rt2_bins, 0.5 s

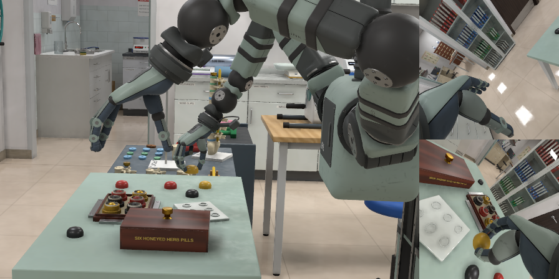R 430 -348 103, -1 0 -100, 92 39 -1, 30, tips 13 17 104, 20 60 105, 5 60 105, -8 34 51. L 468 376 309, 0 0 -100, -100 0 0, 81, tips 13 10 103, 18 -89 104, 3 -89 105, -11 -90 102. Base. Camera 329 1215 482, 3 -98 -19, -100 -4 3

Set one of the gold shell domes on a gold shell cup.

0 204 185 130 126 128 128 207 128 128 128 128 128 128 128 128 128 128 129 126 128 128 128 128 128 128 0 128 128 128 128 128 128 128 128 128 128 128 128 128 128 128
